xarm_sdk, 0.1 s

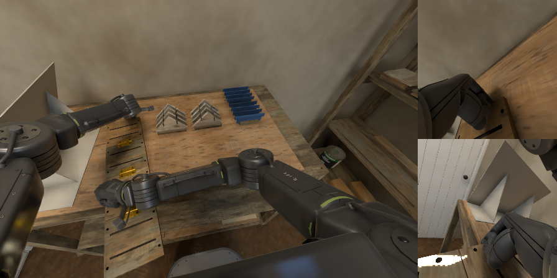R 348 272 22, -5 50 -86, 58 72 38, 0, tips 18 37 68, 14 40 105, 5 36 62, -8 34 56, -19 33 50. L 735 231 24, 16 18 -97, -91 -36 -22, 0, tips 17 -37 68, 14 -43 105, 5 -36 62, -8 -34 56, -19 -32 50. Base. Head -11 50. Camera 130 -13 526, 63 -12 -77, -19 -98 0
right.set_servo_cartesian([347.9, 271.7, 21.9, 156.1, -18.9, 149.6])
right.set_gripper_position(0)
right.move_thumb(17.9, 37.2, 67.6)
right.move_index(14.4, 40.3, 104.6)
right.move_middle(5.2, 36.5, 62.2)
right.move_ring(-8.1, 33.5, 55.9)
right.move_little(-18.9, 32.6, 50.1)
left.set_servo_cartesian([734.7, 231.0, 24.3, -167.4, 6.3, -67.2])
left.set_gripper_position(0)
left.move_thumb(17.4, -37.2, 67.7)
left.move_index(14.2, -42.6, 105.4)
left.move_middle(4.9, -36.1, 62.2)
left.move_ring(-8.3, -33.9, 55.8)
left.move_little(-18.8, -32.4, 50.0)
base.move(0.0, 0.0, 0.0)
head.move(-11.0, 50.0)

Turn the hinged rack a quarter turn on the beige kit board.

right.set_servo_cartesian([339.9, 242.8, 21.7, 156.3, -19.2, 149.8])
right.move_thumb(17.8, 37.1, 67.8)
right.move_index(14.4, 37.5, 103.5)
right.move_middle(5.2, 36.5, 62.1)
right.move_ring(-7.9, 33.3, 56.6)
right.move_little(-18.8, 32.6, 50.0)
left.set_servo_cartesian([725.2, 234.4, 25.2, -167.2, 6.7, -62.2])
left.move_thumb(18.2, -36.9, 67.6)
left.move_index(15.0, -38.3, 104.4)
left.move_middle(4.9, -36.1, 62.1)
left.move_ring(-8.4, -33.9, 55.8)
left.move_little(-18.8, -32.4, 49.9)
base.move(-0.1, -0.2, 0.0)
